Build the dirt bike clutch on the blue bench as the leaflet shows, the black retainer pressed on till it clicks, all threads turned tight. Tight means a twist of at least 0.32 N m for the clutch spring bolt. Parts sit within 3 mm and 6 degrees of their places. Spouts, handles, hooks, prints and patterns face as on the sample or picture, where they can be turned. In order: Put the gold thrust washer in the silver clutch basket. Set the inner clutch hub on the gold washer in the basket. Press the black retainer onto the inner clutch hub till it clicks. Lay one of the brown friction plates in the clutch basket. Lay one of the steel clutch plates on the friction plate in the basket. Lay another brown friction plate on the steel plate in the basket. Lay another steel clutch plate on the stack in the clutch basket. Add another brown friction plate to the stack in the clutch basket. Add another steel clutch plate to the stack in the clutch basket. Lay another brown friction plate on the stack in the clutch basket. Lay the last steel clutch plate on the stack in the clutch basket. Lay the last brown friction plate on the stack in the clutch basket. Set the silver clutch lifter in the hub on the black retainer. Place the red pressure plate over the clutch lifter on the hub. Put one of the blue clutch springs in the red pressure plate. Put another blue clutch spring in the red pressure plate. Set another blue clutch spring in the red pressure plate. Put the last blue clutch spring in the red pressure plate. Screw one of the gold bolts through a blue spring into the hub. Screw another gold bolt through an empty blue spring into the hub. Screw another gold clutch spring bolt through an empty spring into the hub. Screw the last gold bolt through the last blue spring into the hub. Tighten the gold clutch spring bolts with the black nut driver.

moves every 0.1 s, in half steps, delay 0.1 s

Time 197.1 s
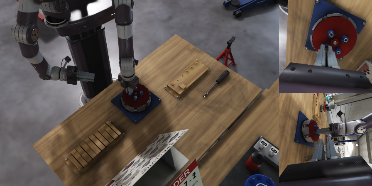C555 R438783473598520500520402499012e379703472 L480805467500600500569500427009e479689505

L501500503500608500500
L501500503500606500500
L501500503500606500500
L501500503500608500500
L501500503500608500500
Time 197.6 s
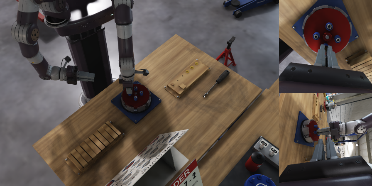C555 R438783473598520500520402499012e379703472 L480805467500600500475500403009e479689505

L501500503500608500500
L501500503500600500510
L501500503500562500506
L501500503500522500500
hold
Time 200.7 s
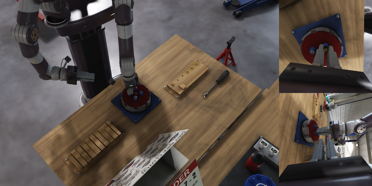C555 R438783473598520500520402499012e379703472 L480805467500600500454500589015e479689505

L501498503500392500500
L501498503501400498500
L501498503501438498500
L499498502498478499500
hold
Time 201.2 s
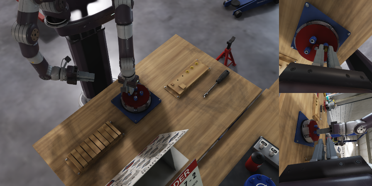C555 R438783473598520500520402499012e379703472 L480805467500600500408500540015e479689505

L501498503500500500485
hold
hold
hold
L501498503500508500500
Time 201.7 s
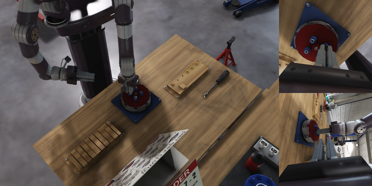C555 R438783473598520500520402499012e379703472 L480805467500600500408500540009e479690505

L501498503500546500500
L501498503500584500500
L501498503499602502500
L501498503499606502500
L501498503500608500500
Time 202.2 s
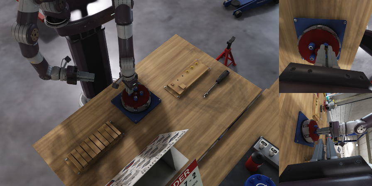C555 R438783473598520500520402499012e379703472 L480805467500600500458500591009e479689505

L501498503500608500500
L501500503499608502500
L501500503499608502500
L501500503500608500500
L501500503500608500500
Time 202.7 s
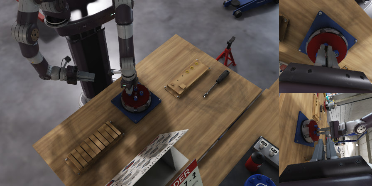C555 R438783473598520500520402499012e379703472 L480805467499600500554500584009e479690505

L501500503500608500500
L501500503500608500500
L501500503500608500500
L501500503500606500500
L501500503500606500500
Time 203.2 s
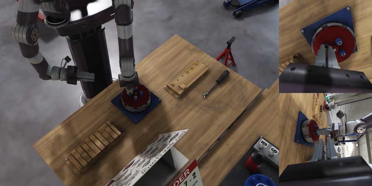C555 R438783473598520500520402499012e379703472 L480805467500600500600500499009e479690505

L501500503500608500500
L501500503500608500500
L501500503502608501500
L501500503502608501500
L501500503500606500500
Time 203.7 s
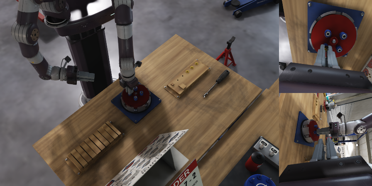C555 R438783473598520500520402499012e379703472 L480805467500600501552501415009e479690505

L501500503499606502500
L501500503499606502500
L501500503500606500500
L501500503500608500500
L501500503499608502500
